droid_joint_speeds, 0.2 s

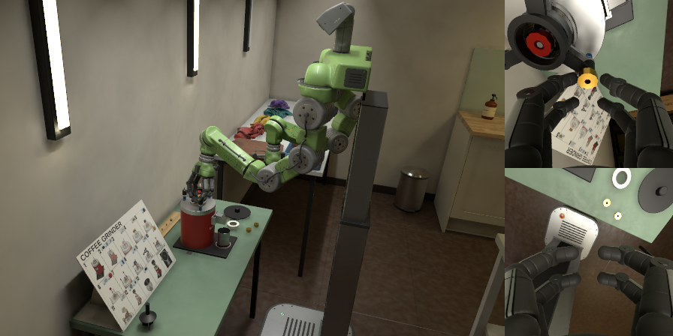R joints -35 -60 71 101 122 146 -138, 259 -71 1019, 0 0 -100, 42 -91 0, 20, tips 19 -18 131, 18 18 130, -18 18 130, -18 -18 130. L joints -17 2 33 78 107 143 111, 518 133 993, 11 25 -96, -91 41 0, 27, tips 18 21 147, 18 -22 147, -18 -21 147, -18 21 146. Torso joints 846. Base. Camera -52 1595 1811, 21 -89 -40, -96 -26 7

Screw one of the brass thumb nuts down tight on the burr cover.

[-0.01, -0.01, 0.00, 0.01, 0.00, 0.00, 0.01, 0.84, 0.000, 0.000, 0.000, 0.000, 0.000, 0.000, 0.000, 0.000, 0.000, 0.000, 0.000, 0.000, 0.02, 0.33, -0.04, -0.44, -0.73, 0.90, 1.17, 0.80, 0.000, 0.000, 0.000, 0.000, 0.000, 0.000, 0.000, 0.000, 0.000, 0.000, 0.000, 0.000, 0.000, 0.000, 0.000, 0.00]
